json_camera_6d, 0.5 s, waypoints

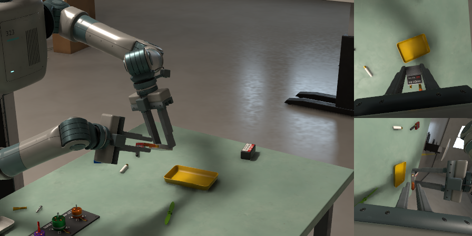R -89 76 1689, 66 14 74, 17 -99 4, 19. L -38 77 1769, 29 93 25, 75 -6 -66, 45. Camera 857, -1 -93 -37
{"right": {"position": [-0.089, 0.076, 1.689], "rotation": [-0.735, -0.100, 0.671, 0.167, -0.985, 0.036], "gripper": 0.019}, "left": {"position": [-0.038, 0.077, 1.769], "rotation": [0.593, -0.376, 0.713, 0.753, -0.056, -0.656], "gripper": 0.045}}

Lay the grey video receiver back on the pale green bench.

{"right": {"position": [-0.088, 0.075, 1.690], "rotation": [-0.066, -0.971, 0.231, 0.749, -0.201, -0.632], "gripper": 0.019}, "left": {"position": [-0.038, 0.077, 1.769], "rotation": [0.594, -0.375, 0.712, 0.752, -0.056, -0.657], "gripper": 0.035}}
